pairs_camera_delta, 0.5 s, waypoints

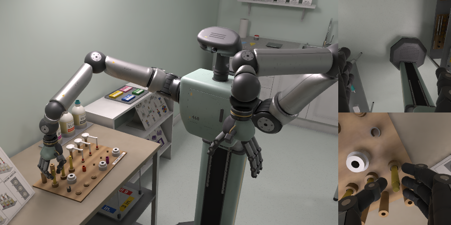R -513 266 1352, -7 91 41, -70 24 -67, 22, tips 0 -21 145, 23 19 146, 0 19 146, -23 19 146. L 193 142 914, -4 90 44, -83 -28 49, 126, tips 0 76 145, 23 -74 147, 0 -74 147, -23 -74 147. Base. Camera 940, 5 -90 -44

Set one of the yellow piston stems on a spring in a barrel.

R: position x=+0 y=+4 z=+2 rotation rx=-0.1 ry=+0.0 rz=+0.0 grip=-22 thumb thumb_x=+0 thumb_y=+7 thumb_z=-1 index index_x=+0 index_y=-7 index_z=-1 middle middle_x=+0 middle_y=-7 middle_z=+0 ring ring_x=+0 ring_y=-7 ring_z=-1 | L: position x=+1 y=+0 z=+0 rotation rx=+0.0 ry=+0.0 rz=+0.1 | base forward=+0 left=+0 turn_left=+0.0
